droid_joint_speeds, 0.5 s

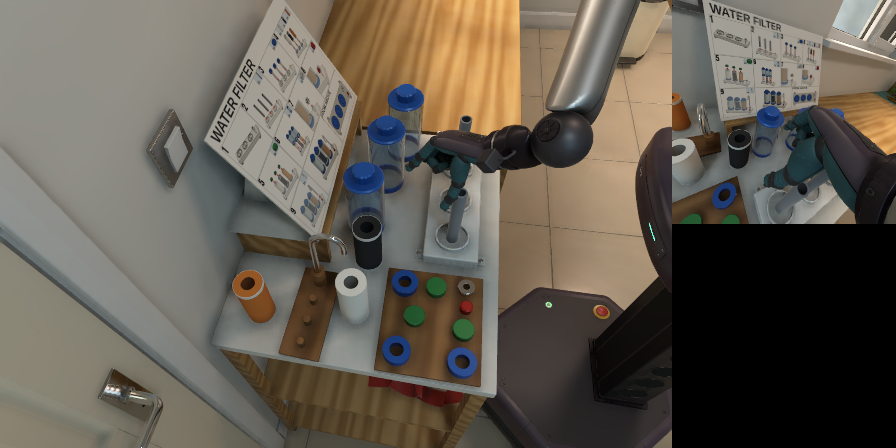R joints 52 59 73 136 48 -76 -31, 491 15 224, 40 16 -90, 71 -68 19, 55, tips 15 -2 125, 15 92 127, 6 44 74, -10 40 66, -21 39 60. Torso joints 799. Base. Camera 484 546 868, 19 -54 -82, -98 -20 -9

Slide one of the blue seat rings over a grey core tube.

[-0.65, 0.22, -0.12, -0.49, 0.58, -0.62, 0.93, 0.44, 0.000, 0.003, -0.001, 0.000, -0.003, -0.002, 0.000, 0.000, 0.000, 0.000, 0.000, 0.000, 0.000, 0.000, 0.000, 0.000, 0.000, 0.000, 0.000]
